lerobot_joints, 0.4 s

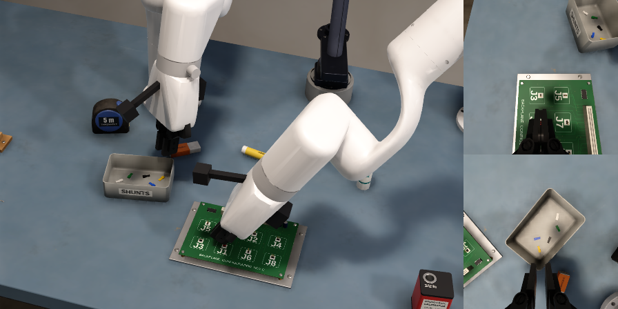R joints -8 -46 30 179 21 39 49, 294 -305 87, 14 -11 -98, -76 -65 -3, 12. L joints 19 45 33 98 3 27 -63, 472 -183 53, -8 -47 -88, -98 18 -1, 1. Camera 1351 -144 996, -75 -3 -66, -8 100 4
{"right_j1.pos": -7.6, "right_j2.pos": -45.9, "right_j3.pos": 29.8, "right_j4.pos": 178.9, "right_j5.pos": 20.9, "right_j6.pos": 38.6, "right_j7.pos": 49.0, "right_grip.pos": 13, "left_j1.pos": 18.8, "left_j2.pos": 45.2, "left_j3.pos": 32.8, "left_j4.pos": 98.2, "left_j5.pos": 3.4, "left_j6.pos": 26.5, "left_j7.pos": -63.2, "left_grip.pos": 1}

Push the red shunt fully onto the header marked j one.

{"right_j1.pos": -13.1, "right_j2.pos": -30.9, "right_j3.pos": 27.1, "right_j4.pos": 177.0, "right_j5.pos": 14.7, "right_j6.pos": 24.9, "right_j7.pos": 33.9, "right_grip.pos": 13, "left_j1.pos": 19.0, "left_j2.pos": 45.3, "left_j3.pos": 32.6, "left_j4.pos": 98.0, "left_j5.pos": 3.3, "left_j6.pos": 26.8, "left_j7.pos": -63.1, "left_grip.pos": 13}
